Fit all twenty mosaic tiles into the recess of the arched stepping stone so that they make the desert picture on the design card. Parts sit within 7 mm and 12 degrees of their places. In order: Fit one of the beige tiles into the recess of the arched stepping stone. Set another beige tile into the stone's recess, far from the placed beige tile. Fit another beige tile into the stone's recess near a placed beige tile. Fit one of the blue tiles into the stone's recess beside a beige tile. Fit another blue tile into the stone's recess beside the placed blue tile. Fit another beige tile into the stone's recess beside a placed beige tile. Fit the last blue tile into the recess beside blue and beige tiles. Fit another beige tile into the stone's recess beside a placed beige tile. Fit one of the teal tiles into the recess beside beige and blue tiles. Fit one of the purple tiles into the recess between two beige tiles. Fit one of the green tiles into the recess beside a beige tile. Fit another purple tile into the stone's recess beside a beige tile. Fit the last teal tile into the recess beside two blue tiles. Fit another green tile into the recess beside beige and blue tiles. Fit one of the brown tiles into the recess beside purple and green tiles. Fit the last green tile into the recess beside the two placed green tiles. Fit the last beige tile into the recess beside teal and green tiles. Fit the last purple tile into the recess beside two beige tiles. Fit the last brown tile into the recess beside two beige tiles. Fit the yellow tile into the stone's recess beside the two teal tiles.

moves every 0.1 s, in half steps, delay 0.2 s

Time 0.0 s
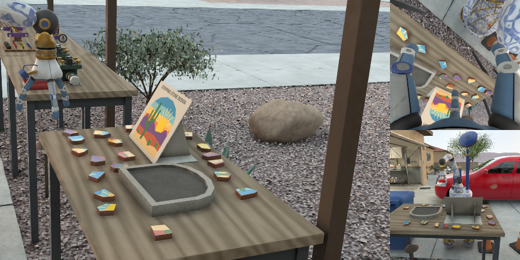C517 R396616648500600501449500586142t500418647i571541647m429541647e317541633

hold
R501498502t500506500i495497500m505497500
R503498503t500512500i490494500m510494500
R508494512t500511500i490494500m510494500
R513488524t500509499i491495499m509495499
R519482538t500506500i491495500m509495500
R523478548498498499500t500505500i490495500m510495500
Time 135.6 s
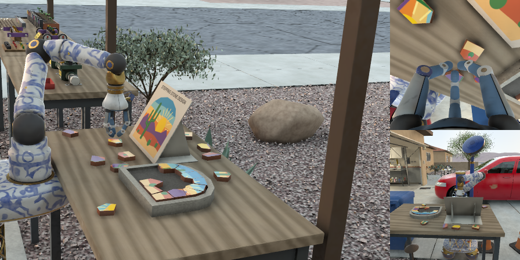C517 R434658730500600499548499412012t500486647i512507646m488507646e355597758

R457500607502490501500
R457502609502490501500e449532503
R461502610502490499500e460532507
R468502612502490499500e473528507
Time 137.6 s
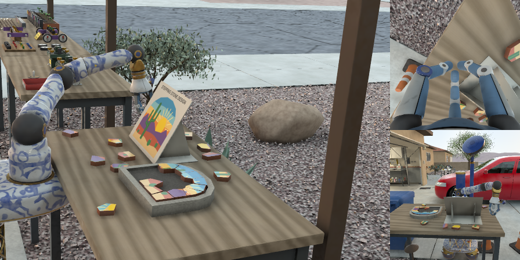C517 R460663814520598498551488415012t500486647i512507646m488507646e384623771

R590510488501518489500
R584512481501522489500
R574510476499528488500
R561508471496530485500
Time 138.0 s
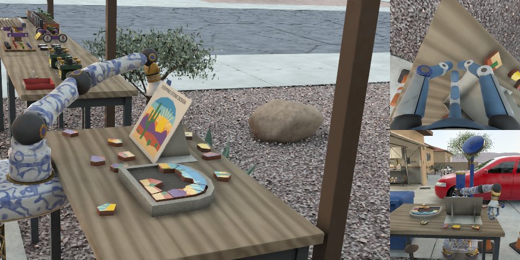C517 R478666814527596496539485409012t500486647i512507646m488507646e401626767

R547508468495532483500
R537506467495532481500
R532504464495530481500
R529506461492530479500
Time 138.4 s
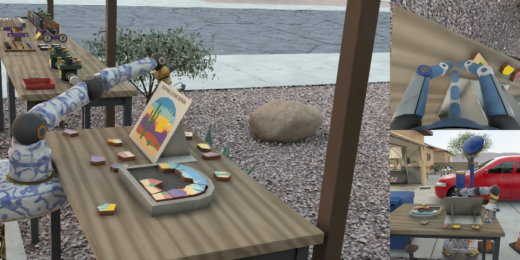C517 R490667808535592486516479404012t500486647i512507646m488507646e409629764

R524504460490530478500
R523506463488528478500
R521504463488524480500e507530504
R520504466487520483500
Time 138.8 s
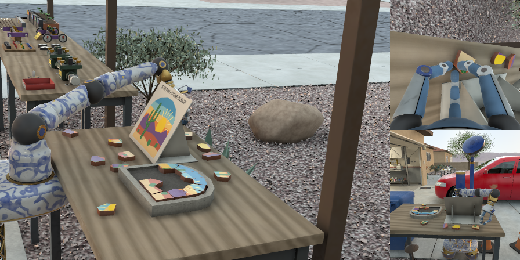C517 R496668799544585472491473404012t500486647i512507646m488507646e408634766

R514504474490514486500
R509502481493510489500
R503500489496506493500
R504500493
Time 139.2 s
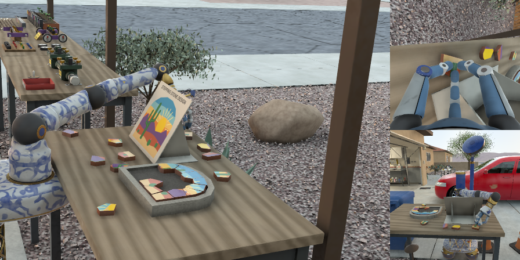C517 R500669792549577460476468408012t500486647i512507646m488507646e409638766

R501500498
hold
hold
hold
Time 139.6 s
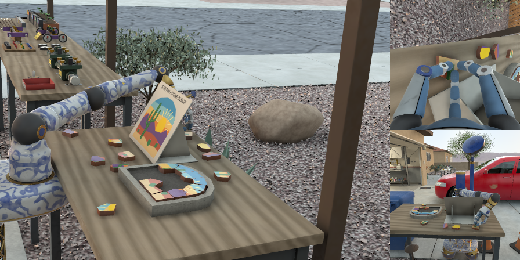C517 R501669791550576458473467409012t500486647i512507646m488507646e409639766

hold
R500506500498502499500
R500514500497504497500
R500518500497504497500
R498514501497504497500
R499510498
R500506500499502498500
